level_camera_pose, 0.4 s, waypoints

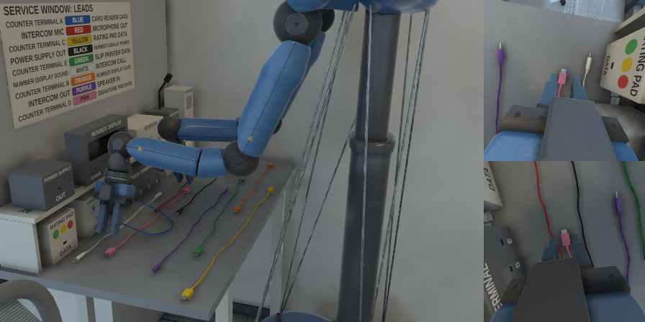R -188 601 1581, 16 90 40, 93 0 -36, 29. L -342 585 1156, -13 91 -40, -95 1 32, 29. Base. Camera 655, 0 32 95, 100 -1 0
R453650645516590540593500464029 L415646539487591460405501532029 B500500500

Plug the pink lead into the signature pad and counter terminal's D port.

R453654646514590540594500467029 L415654539486591460406500534029
